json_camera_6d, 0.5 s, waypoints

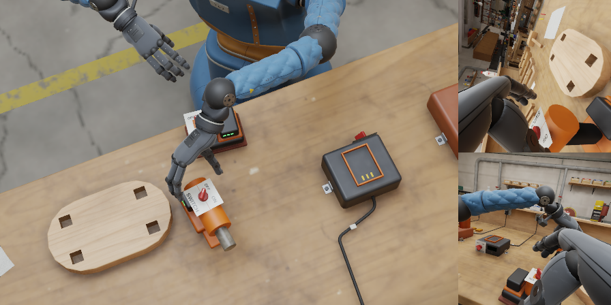R -133 -240 1773, 65 40 65, 31 63 -71, 96, tips 17 -11 123, 29 103 124, 6 104 125, -18 104 121. L -75 63 1659, 22 81 55, 88 -41 25, 95, tips 17 9 123, 29 -103 125, 6 -103 125, -18 -103 121. Camera 1733, -5 -41 -91
{"right": {"position": [-0.133, -0.240, 1.773], "rotation": [0.695, -0.661, -0.284, 0.312, 0.632, -0.709], "gripper": 0.096, "thumb": [0.017, -0.011, 0.123], "index": [0.029, 0.103, 0.124], "middle": [0.006, 0.104, 0.125], "ring": [-0.018, 0.104, 0.121]}, "left": {"position": [-0.075, 0.063, 1.659], "rotation": [-0.421, -0.425, 0.801, 0.880, -0.406, 0.247], "gripper": 0.095, "thumb": [0.017, 0.009, 0.123], "index": [0.029, -0.103, 0.125], "middle": [0.006, -0.103, 0.125], "ring": [-0.018, -0.103, 0.121]}}

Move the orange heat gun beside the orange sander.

{"right": {"position": [-0.133, -0.240, 1.772], "rotation": [0.695, -0.660, -0.284, 0.312, 0.633, -0.709], "gripper": 0.096, "thumb": [0.017, -0.010, 0.123], "index": [0.029, 0.103, 0.125], "middle": [0.006, 0.104, 0.124], "ring": [-0.018, 0.104, 0.121]}, "left": {"position": [-0.064, 0.101, 1.684], "rotation": [-0.421, -0.425, 0.801, 0.880, -0.406, 0.247], "gripper": 0.096, "thumb": [0.017, 0.010, 0.123], "index": [0.029, -0.103, 0.124], "middle": [0.006, -0.103, 0.125], "ring": [-0.018, -0.103, 0.121]}}
